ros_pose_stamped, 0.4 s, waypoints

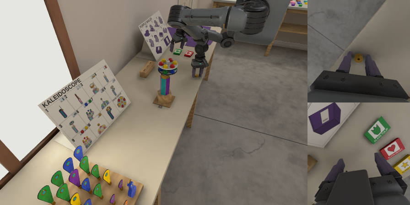R 479 -204 93, 16 -10 -98, -56 -83 -1, 94. L 259 -10 16, 0 0 -100, 87 50 0, 41. Base. Camera 106 1159 778, 29 -68 -67, -92 -38 -1
right_pose: {position: {x: 0.4788, y: -0.2043, z: 0.0932}, orientation: {x: 0.952, y: -0.293, z: 0.090, w: 0.023}}
right_gripper: {position: 0.0940}
left_pose: {position: {x: 0.2587, y: -0.0097, z: 0.0164}, orientation: {x: -0.500, y: -0.866, z: 0.001, w: 0.001}}
left_gripper: {position: 0.0414}
base: {forward: 0.0000, left: 0.0000, turn_left: 0.000}

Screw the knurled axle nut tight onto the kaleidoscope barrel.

left_pose: {position: {x: 0.2584, y: -0.0098, z: 0.0160}, orientation: {x: -0.500, y: -0.866, z: 0.001, w: 0.000}}
left_gripper: {position: 0.0014}
base: {forward: 0.0002, left: -0.0002, turn_left: 0.000}
